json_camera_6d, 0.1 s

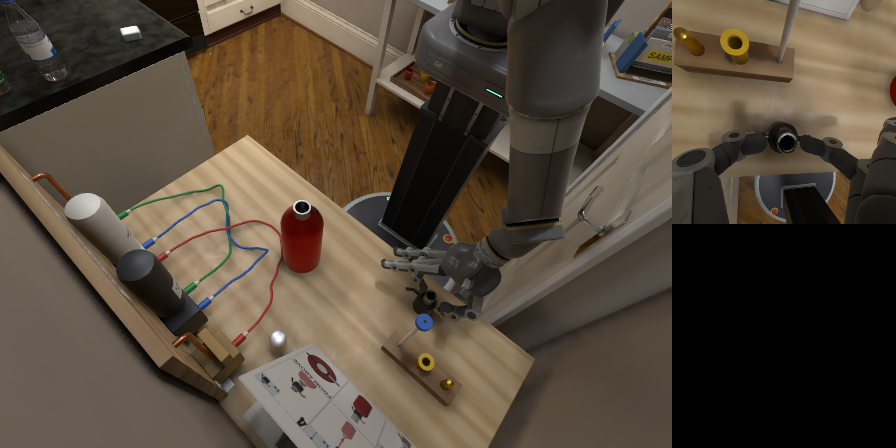R 211 165 776, -42 60 68, -72 -68 15, 39, tips 0 -33 158, 30 125 157, 0 30 160, -30 122 159. Camera 792, 8 -53 -84
{"arm": {"position": [0.211, 0.165, 0.776], "rotation": [-0.550, 0.422, -0.720, -0.721, -0.676, 0.154], "gripper": 0.039, "thumb": [0.000, -0.033, 0.158], "index": [0.030, 0.125, 0.157], "middle": [0.000, 0.030, 0.160], "ring": [-0.030, 0.122, 0.159]}}

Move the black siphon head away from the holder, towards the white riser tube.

{"arm": {"position": [0.214, 0.149, 0.752], "rotation": [-0.550, 0.423, -0.720, -0.721, -0.676, 0.153], "gripper": 0.039, "thumb": [0.000, -0.032, 0.158], "index": [0.030, 0.124, 0.157], "middle": [0.000, 0.030, 0.160], "ring": [-0.030, 0.126, 0.156]}}
